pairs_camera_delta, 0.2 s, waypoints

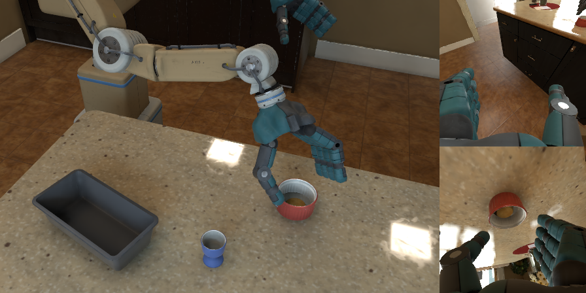R 177 73 925, 38 91 18, 90 -41 16, 103, tips 0 -66 181, 43 63 184, 14 63 184, -14 63 184, -43 63 184. L 296 -402 1514, 46 87 -17, -84 35 -42, 156, tips 0 97 180, 43 -93 183, 14 -93 183, -14 -93 183, -43 -93 183. Camera 741, 2 -76 -64

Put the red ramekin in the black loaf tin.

R: position x=-1 y=+7 z=+6 rotation rx=-0.2 ry=-0.1 rz=-0.1 grip=+1 thumb thumb_x=+0 thumb_y=-1 thumb_z=+0 index index_x=+0 index_y=+0 index_z=+0 middle middle_x=+0 middle_y=+0 middle_z=+0 ring ring_x=+0 ring_y=+0 ring_z=+0 little little_x=+0 little_y=+0 little_z=+0 | L: position x=+0 y=+0 z=+0 rotation rx=+0.0 ry=+0.0 rz=+0.0
